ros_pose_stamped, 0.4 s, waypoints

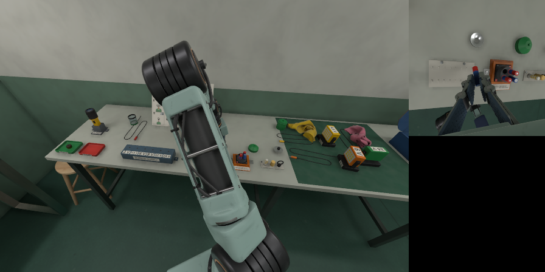R 495 -202 91, 1 -29 -96, -16 -95 28, 13. Base. Camera -3 103 691, 69 -28 -66, -38 -92 0
pose: {position: {x: 0.4954, y: -0.2018, z: 0.0907}, orientation: {x: 0.986, y: -0.078, z: 0.016, w: 0.144}}
gripper: {position: 0.0127}
base: {forward: 0.0000, left: 0.0000, turn_left: 0.000}

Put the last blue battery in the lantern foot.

pose: {position: {x: 0.4828, y: -0.2513, z: 0.0998}, orientation: {x: 0.970, y: 0.032, z: -0.212, w: 0.114}}
gripper: {position: 0.0000}
